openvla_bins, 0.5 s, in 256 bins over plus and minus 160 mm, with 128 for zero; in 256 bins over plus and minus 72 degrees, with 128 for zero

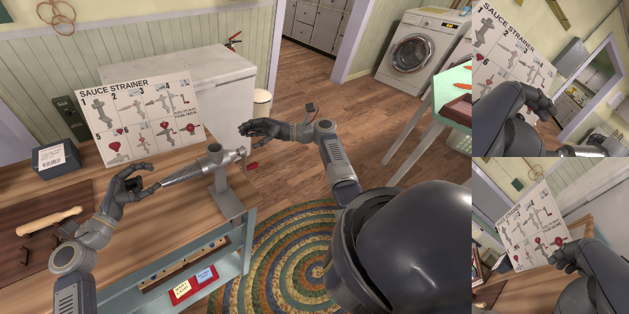R 43 -67 705, -88 45 -15, -43 -64 63, 80, tips 15 0 124, 21 94 126, 4 94 125, -12 95 122, -28 96 107. L -225 53 574, 86 -36 36, 49 77 -40, 44, tips 15 -17 124, 23 -77 126, 6 -76 125, -10 -40 66, -21 -39 60. Base. Camera 603, 0 -70 -71

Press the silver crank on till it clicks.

145 146 138 134 135 117 130 128 140 128 128 117 128 128 117 128 128 115 128 128 116 130 85 136 125 128 128 128 117 128 128 128 128 128 128 128 128 128 128 128 128 128 128 128 128 128 128
